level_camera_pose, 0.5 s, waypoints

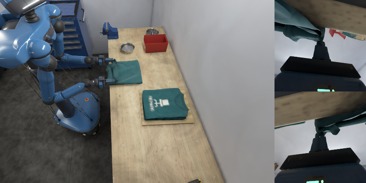R -181 1049 863, 98 3 18, -18 0 98, 4. L -218 1050 1129, 99 3 10, -10 0 99, 2. Base. Camera 1991, 2 81 58, 100 -3 0
R455762466598503518482500598004 L445762532599503510490500599002 B500500500

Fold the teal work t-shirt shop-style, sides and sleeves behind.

R454763466598501518482501598000 L444763532599502511489500599004
